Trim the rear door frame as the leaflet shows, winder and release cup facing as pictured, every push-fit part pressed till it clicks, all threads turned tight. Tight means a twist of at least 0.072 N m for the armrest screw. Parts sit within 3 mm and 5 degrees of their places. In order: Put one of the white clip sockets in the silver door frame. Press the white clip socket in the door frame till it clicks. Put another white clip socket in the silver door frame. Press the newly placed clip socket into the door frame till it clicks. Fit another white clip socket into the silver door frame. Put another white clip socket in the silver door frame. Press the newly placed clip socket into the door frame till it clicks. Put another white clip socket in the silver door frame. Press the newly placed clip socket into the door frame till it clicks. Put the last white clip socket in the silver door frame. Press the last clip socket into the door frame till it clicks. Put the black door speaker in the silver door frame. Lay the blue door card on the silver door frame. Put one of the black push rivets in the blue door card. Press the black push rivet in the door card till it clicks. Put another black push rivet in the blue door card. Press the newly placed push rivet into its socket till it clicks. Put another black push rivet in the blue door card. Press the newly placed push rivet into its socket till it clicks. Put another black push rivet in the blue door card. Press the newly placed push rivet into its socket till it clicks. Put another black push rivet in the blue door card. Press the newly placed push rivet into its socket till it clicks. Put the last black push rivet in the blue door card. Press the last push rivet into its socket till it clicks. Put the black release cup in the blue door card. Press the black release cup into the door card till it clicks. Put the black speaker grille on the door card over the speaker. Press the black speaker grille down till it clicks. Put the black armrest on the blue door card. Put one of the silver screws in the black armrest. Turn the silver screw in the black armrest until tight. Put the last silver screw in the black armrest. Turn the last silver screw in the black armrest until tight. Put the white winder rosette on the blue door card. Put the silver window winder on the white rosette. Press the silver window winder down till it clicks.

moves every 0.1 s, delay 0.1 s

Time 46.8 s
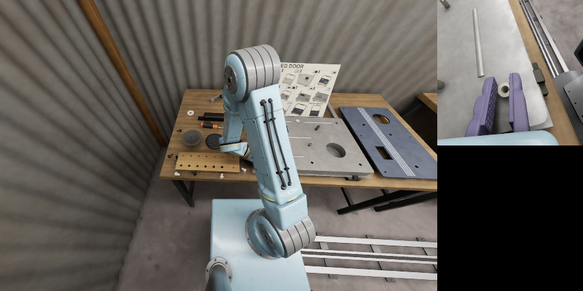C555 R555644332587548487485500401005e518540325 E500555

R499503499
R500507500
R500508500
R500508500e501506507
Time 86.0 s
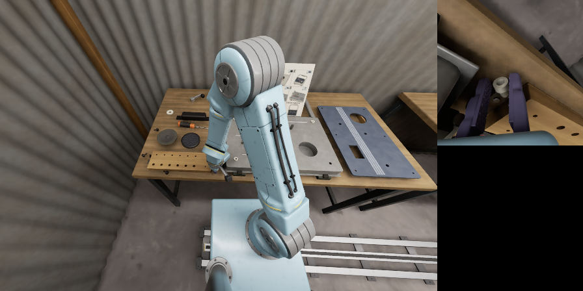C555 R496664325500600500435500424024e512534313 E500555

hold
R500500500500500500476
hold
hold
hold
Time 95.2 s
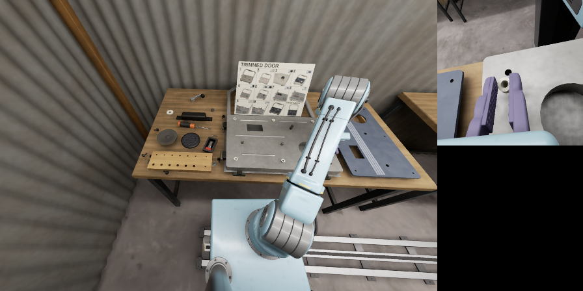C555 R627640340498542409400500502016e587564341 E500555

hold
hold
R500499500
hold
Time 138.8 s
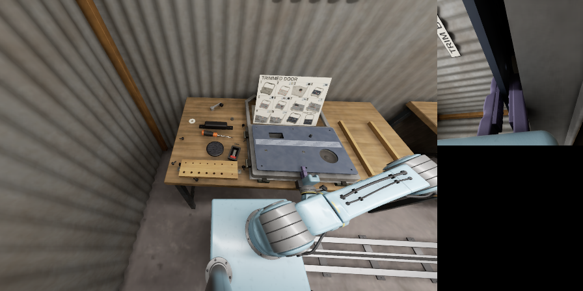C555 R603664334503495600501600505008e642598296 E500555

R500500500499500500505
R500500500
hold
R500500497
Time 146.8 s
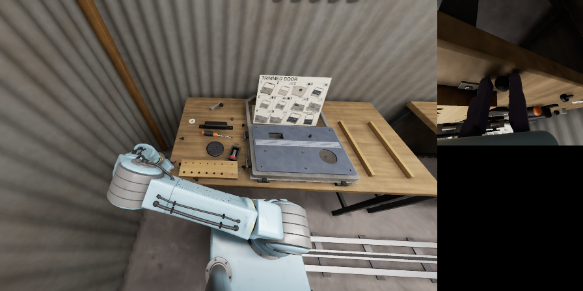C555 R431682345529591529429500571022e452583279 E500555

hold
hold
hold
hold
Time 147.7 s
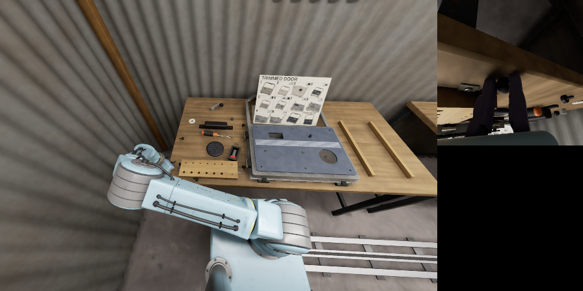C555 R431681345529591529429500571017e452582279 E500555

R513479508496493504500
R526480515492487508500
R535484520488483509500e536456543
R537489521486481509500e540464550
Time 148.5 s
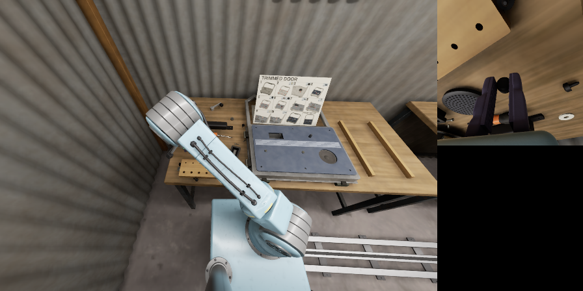C555 R458669360501600502405501530017e480556312 E500555

R544491522481479505500e547498547
R548489524480477503500
R551489524479476501500
R554489526478474500500
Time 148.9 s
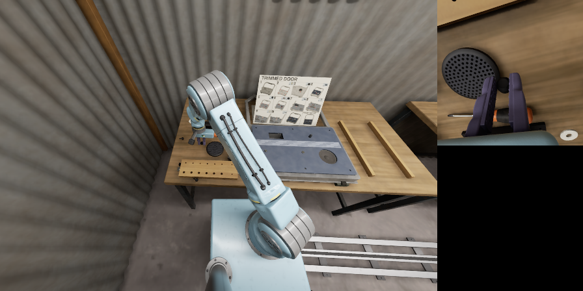C555 R478665371502596473400501497017e498558332 E500555

R556488527478474498500
R555488525479475495500
R554488525480476492500
R555488527480475491500
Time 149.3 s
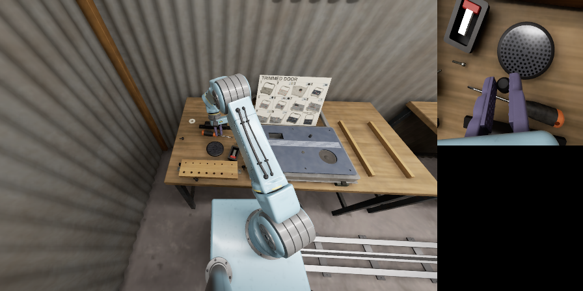C555 R502659383523582448409500459017e509570346 E500555

R556488528481475489500
R558487529481474486500
R557488529483474485500
R555489528485475484500
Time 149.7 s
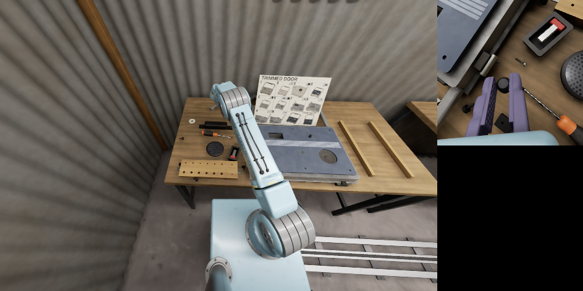C555 R523654394553563443427500432017e512583352 E500555

R550494522488479486500
R539502511492485490500
R528508502496491494500
R518510497499495497500
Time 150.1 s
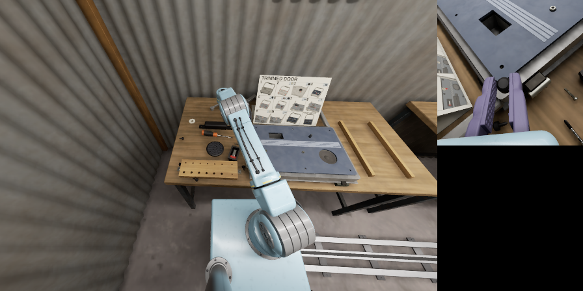C555 R543653402576544451446499416017e513592356 E500555

R508509496
hold
R500500500
hold
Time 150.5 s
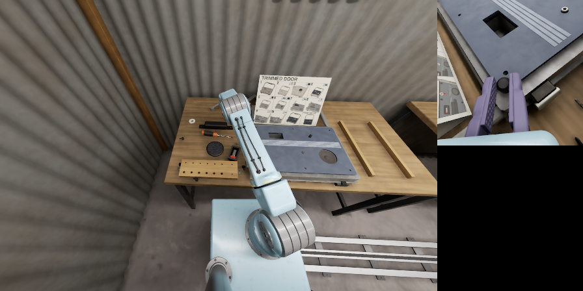C555 R546656401578542453449500414017e514592356 E500555

hold
R504501498
R508502496
R513504494
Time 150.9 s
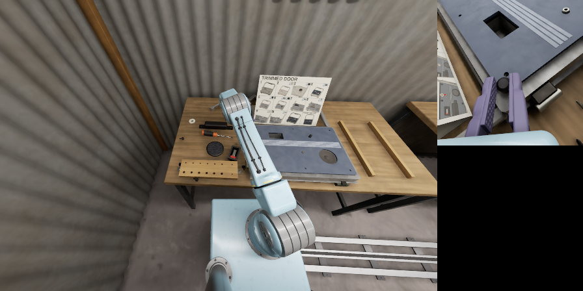C555 R548656401578542454449500414017e514591356 E500555

R516505492
R514504493
R509502496
R504504498
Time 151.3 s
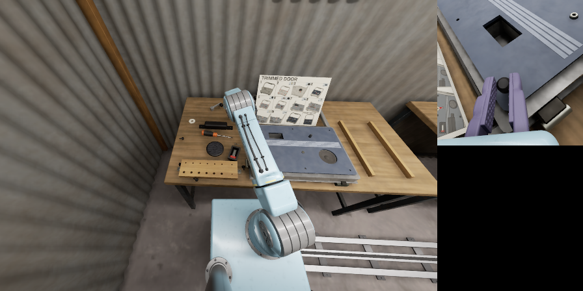C555 R554658398578542453449500414017e518588356 E500555

R502507499
R500510500
R500511500
R500510500
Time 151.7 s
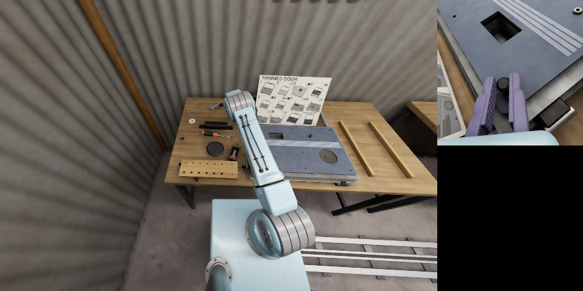C555 R554661398578542454449500414017e518591357 E500555

R501507499
R501504499
hold
hold
R501504499500500500510
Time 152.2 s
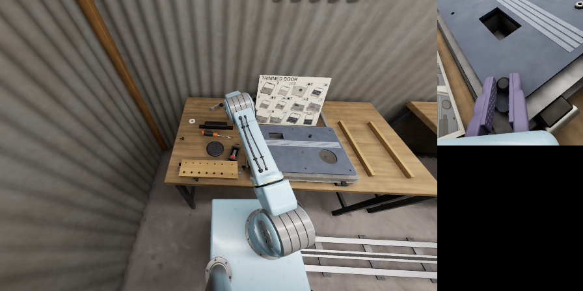C555 R554662398578542454449501414017e518592357 E500555

R501504499500500500507
hold
hold
R501497500501500503500
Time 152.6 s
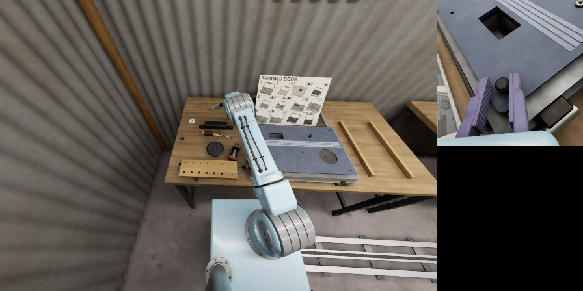C555 R554663398578542454449501414024e517592357 E500555

R500490499503500506500
R500487498504500506483
R499490499
hold
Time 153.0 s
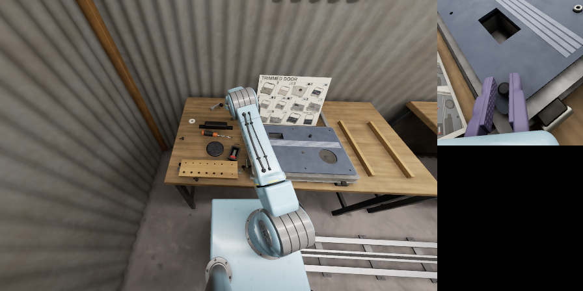C555 R554659397575549455449500414011e519585356 E500555

R500503500
R500507500
R500509500
R500509500
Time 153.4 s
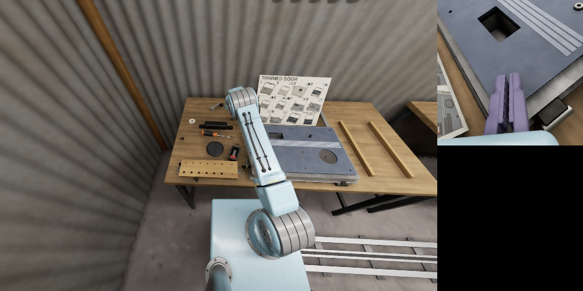C555 R554660397575548456449501414003e520586356 E500555

R500513500
R500515500
hold
hold
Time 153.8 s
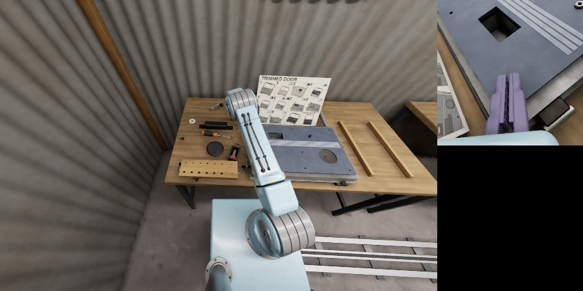C555 R554661398576547456449502414002e519587357 E500555

R500507499
R497499499499499503510
R487491499501497505500
R473485499504495508520
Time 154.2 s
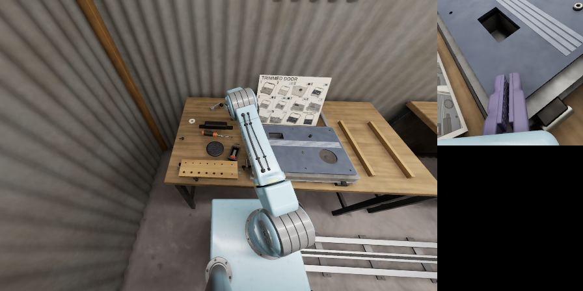C555 R552659397576549457450500413012e518584355 E500555

R456490498506493512500
R442501497508491515500
R435506496508490516500
R435506496507489516500
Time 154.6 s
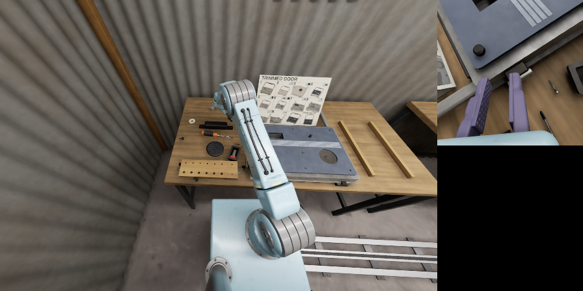C555 R532657395570565470460500408024e514575350 E500555

R435506497506489517500
R434505496506489518500
R435505495505490517500
R435505496504490517500
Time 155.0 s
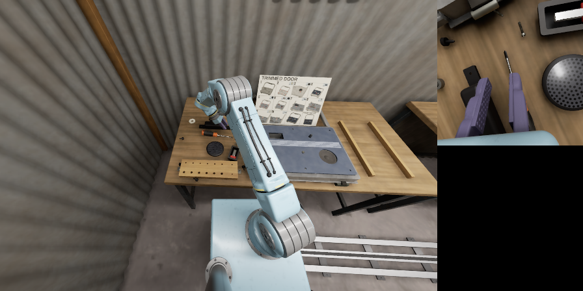C555 R500660392552585489478500402024e507567343 E500555

R434506496504490518500
R434506495503489518500
R433505495502489518500
R434505495501490518500
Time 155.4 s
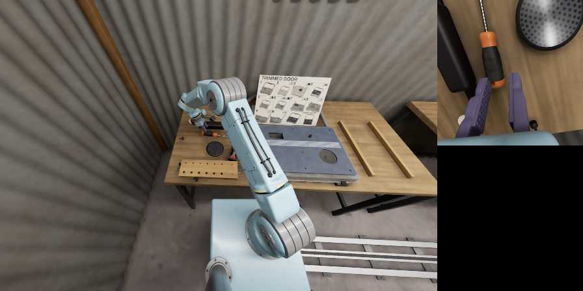C555 R470662389528596499495500400024e502568341 E500555

R437505495501490517500e493513504
R439506495500490517500e493516505
R453510497500493513500
R467513498500495510500
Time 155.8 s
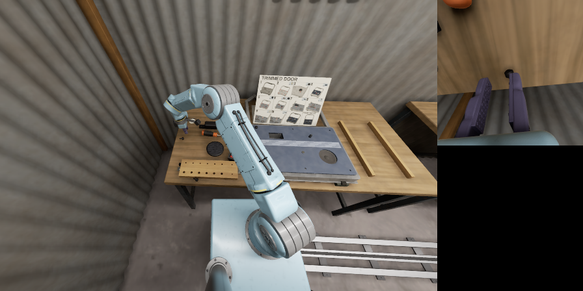C555 R445665386506600501509500400024e498574342 E500555

R481515499500497506500
R495515501500499502500
R500510500
hold
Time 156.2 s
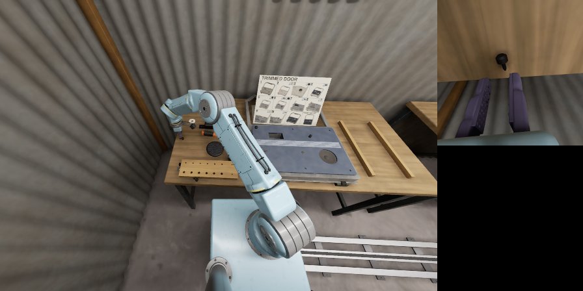C555 R440671385500600500512500401024e497579343 E500555

R501500501
hold
R500501500500500501500
R501505500499500507500
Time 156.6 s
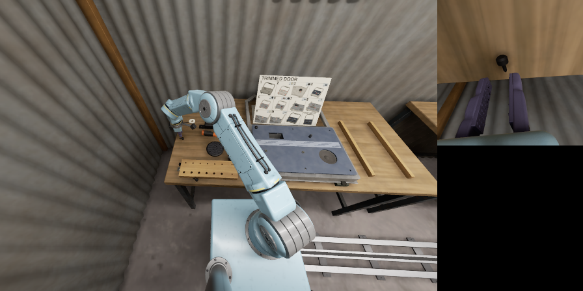C555 R440671385500600500512500401024e497579344 E500555

R502510501498500514500
R504516502498500522500
R503520501498500527500
R503517502498500522500
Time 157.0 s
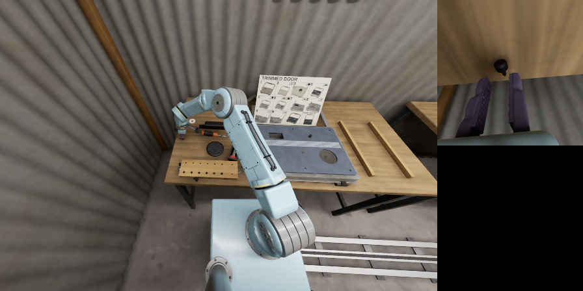C555 R441677386471596497512500401024e512582352 E500555

R502514501499500514500
R500511500
R501507500
R500504500
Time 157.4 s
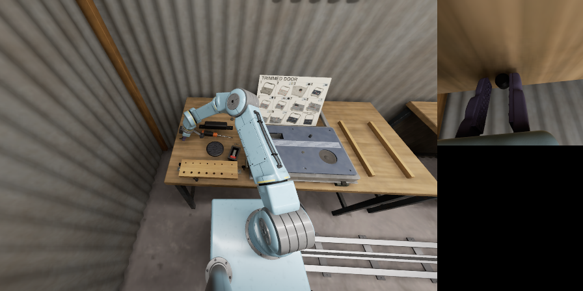C555 R442682386459591495512500401024e519587356 E500555

R500502500499500501476
hold
R500500500500500500500
R500499500
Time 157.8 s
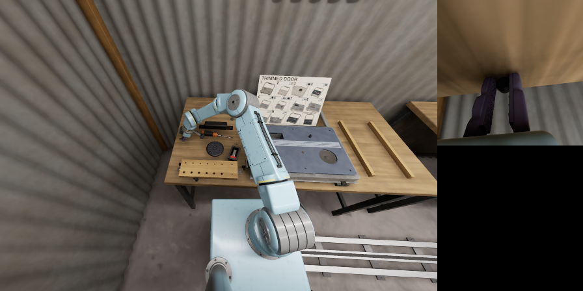C555 R442683386459591494512500401017e520588357 E500555

hold
hold
hold
hold
R500491500
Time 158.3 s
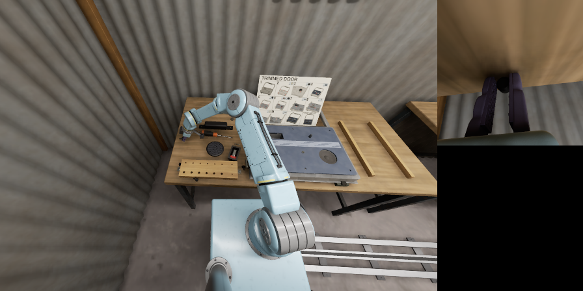C555 R442682386459591495512500401017e520587357 E500555

R502479500
R511466500500501497500
R523457501500501494500
R537452502501500491500
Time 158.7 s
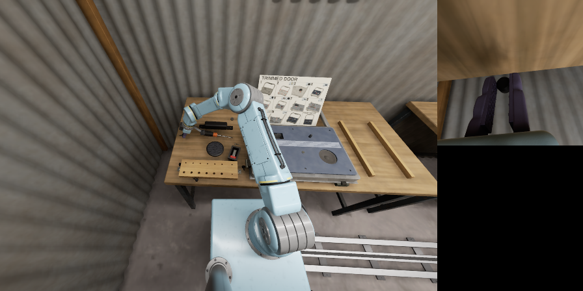C555 R447669386463593496511500401017e523576353 E500555

R547453503501500489500
R553458502501501486500
R558465503501501484500
R563476503500501481500
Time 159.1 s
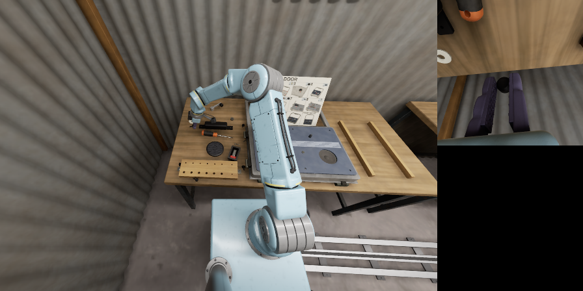C555 R469651388481598499510501401017e531557345 E500555

R570486503500502479500
R573494503501502477500e506483487
R574499503501502476500
R574500503501502475500
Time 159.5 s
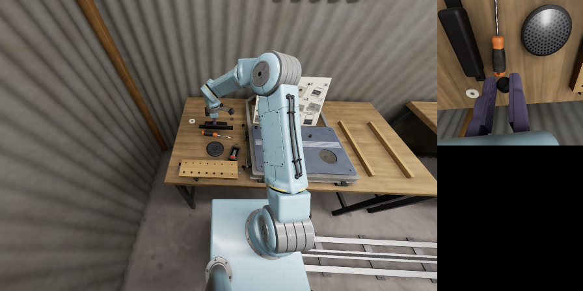C555 R495647390508600501507500400017e534549340 E500555

R575499503501501475500
R574499503500501475500
R574499503500502475500
R574498503500502475500
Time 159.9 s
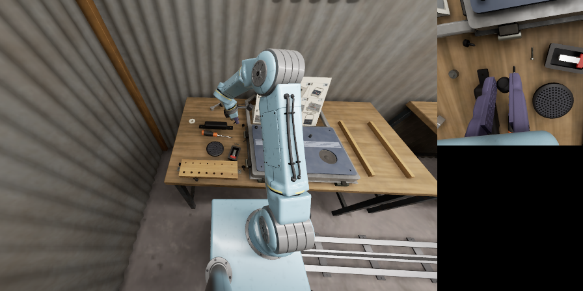C555 R532646392547588502504500400017e533547337 E500555

R575497503500502475500
R573498503500501476500
R571500503500501477500e503514512
R569502502500501479500
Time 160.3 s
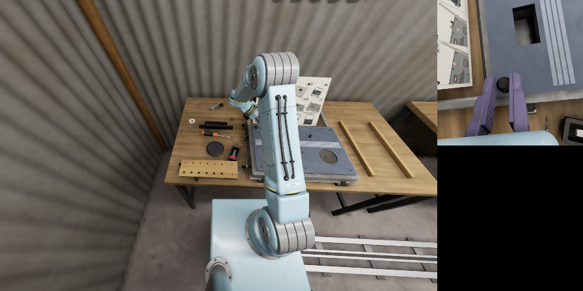C555 R559645394572570501501500400017e533549339 E500555

R567504502499501481500
R562507502499501483500
R555511502500501486500
R547516501500500490500
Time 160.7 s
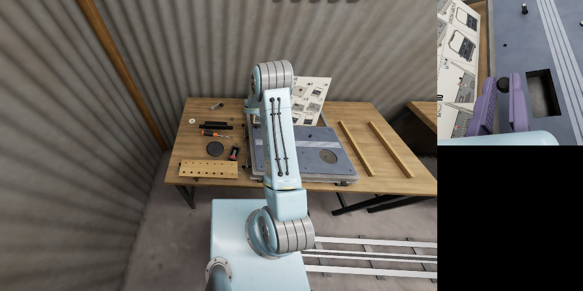C555 R590648396588547499498500400017e536560348 E500555

R537520500500500494500
R525519500
R515515500
R506507500
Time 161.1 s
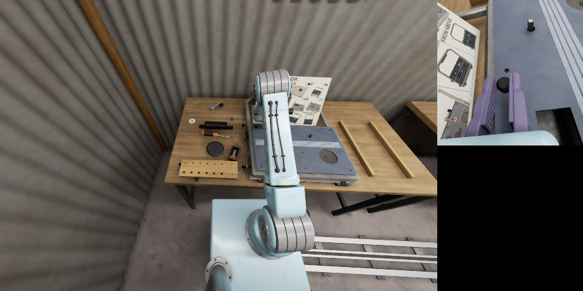C555 R601655396591542498498500400017e540568352 E500555

R502502500
hold
hold
R504501500
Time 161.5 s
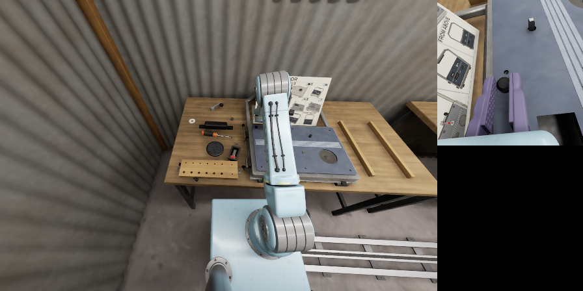C555 R602656397591542499498500400017e540568353 E500555

R509502500
R515503501
R518503501
R515503500e513502501
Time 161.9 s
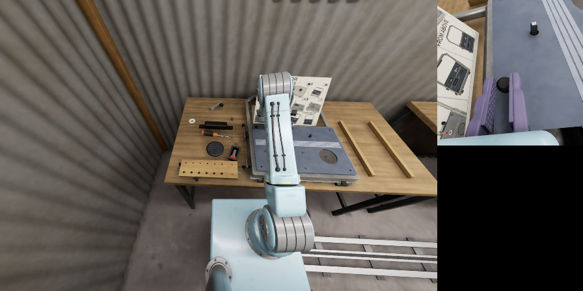C555 R608657397591542499498500400017e543570354 E500555

R510503500
R505504500
R501506500
R500510500
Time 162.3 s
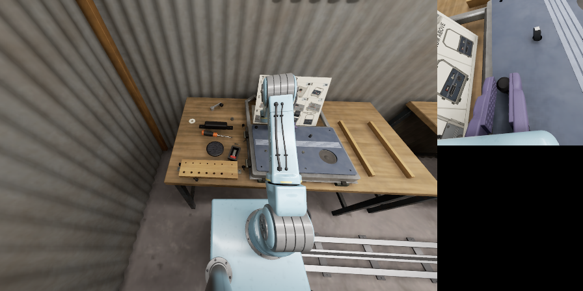C555 R611659397591542499498500400017e546571354 E500555

R500512500
R500510500
R501507499
hold
